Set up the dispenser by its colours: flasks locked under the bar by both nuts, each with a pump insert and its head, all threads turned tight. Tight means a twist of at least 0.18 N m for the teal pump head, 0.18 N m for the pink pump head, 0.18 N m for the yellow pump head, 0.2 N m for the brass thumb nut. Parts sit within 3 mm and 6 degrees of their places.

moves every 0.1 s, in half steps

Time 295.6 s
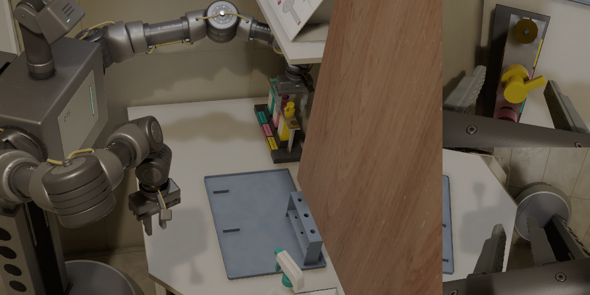C542 R484768468500600500417500444028e458679416 L583791619500600500403500474073e521713621

L499500502500396500500e500498500
L500500500500396500500e500498500
L500500500500396500500e500500500
L500498500500394500500e500502500
L500498500500394500500e499498502
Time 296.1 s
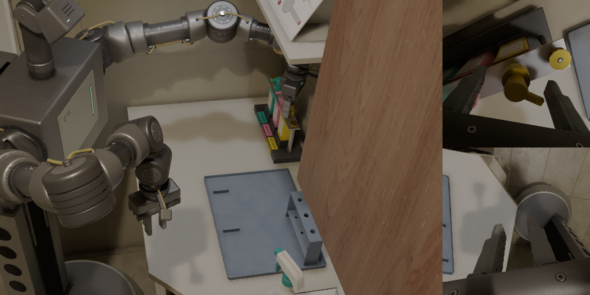C542 R484768468500600500417500444028e458679415 L583791619500600500457500410073e521713621

L500500500500394500500e500500500
L498500499500396500500e500502500
L498502499500396500484e500502500
L500510500500394500500
L500518500498402499460
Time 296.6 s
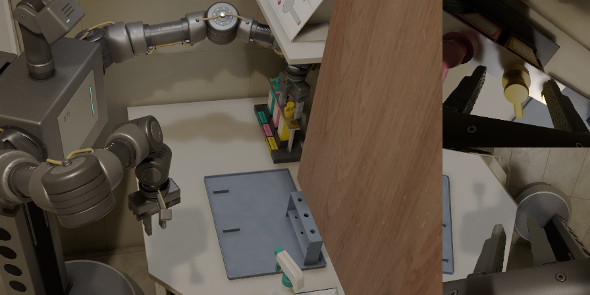C542 R484767468500600500417500444028e458679416 L583792619500600500559500419064e522714621

L500516500500438500460
L501506503500476500460
L500500500500496500460
L498498499500500500490
L498498499500502500490
